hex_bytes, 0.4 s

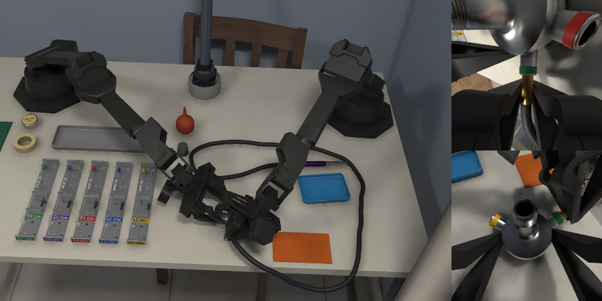R 26 1063 796, 67 71 -20, -27 -1 -96, 59. L 39 1062 722, -55 82 -18, 84 54 -11, 8. Camera 1094, 2 73 69, 100 -3 0

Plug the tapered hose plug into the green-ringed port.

8017FF8017FF8007F44427F18047FC8057F4806960
